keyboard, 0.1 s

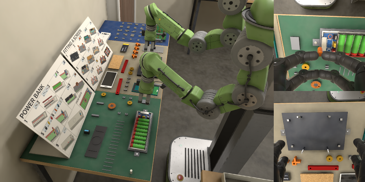R 89 760 1155, 0 100 0, -16 0 -99, 126, tips 18 -74 147, 18 74 147, -18 74 147, -18 -74 147. L 47 801 762, -7 100 3, -17 2 -99, 4, tips 19 11 131, 18 -9 131, -18 -6 130, -18 6 130. Base. Camera 899, 1 69 72, 100 -1 0

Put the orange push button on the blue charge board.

L> x4 B -4 9 0.0
